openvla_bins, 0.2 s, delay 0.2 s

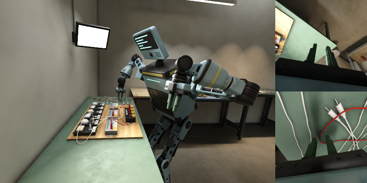R -210 72 1624, -12 92 37, -93 2 -36, 27. L 162 77 632, -22 97 9, 54 20 -82, 27. Base. Camera 443, 5 -98 -21

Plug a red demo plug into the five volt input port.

128 117 125 127 121 126 63 128 128 128 128 128 128 62 128 128 128
